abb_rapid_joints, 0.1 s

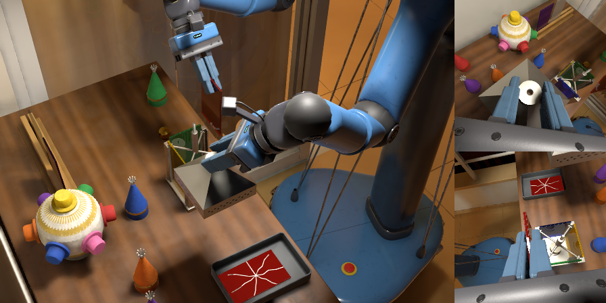R joints -22 29 95 45 -109 118, 499 114 279, -17 65 -74, 97 25 0, 8. L joints 32 22 115 45 -110 137, 556 342 325, 57 -43 -70, -60 -80 0, 31. Torso joints 778. Base. Camera 760 1115 1233, -19 -64 -75, -96 28 0
T_ROB_R: MoveAbsJ [-21.9,28.5,94.7,45.4,-109.3,118.3], vmax, fine, tool0;
T_ROB_R: g_MoveTo 7.6;
T_ROB_L: MoveAbsJ [32.3,21.5,114.9,44.8,-109.7,136.8], vmax, fine, tool0;
T_ROB_L: g_MoveTo 30.9;
Set_torso [777.9];
Set_base [0.0,0.0,0.0];

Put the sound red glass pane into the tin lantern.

T_ROB_R: MoveAbsJ [-22.8,28.8,93.3,44.8,-107.9,118.1], vmax, fine, tool0;
T_ROB_R: g_MoveTo 0.0;
T_ROB_L: MoveAbsJ [32.3,21.5,115.0,44.8,-109.7,136.9], vmax, fine, tool0;
T_ROB_L: g_MoveTo 0.2;
Set_base [-0.1,0.0,0.0];
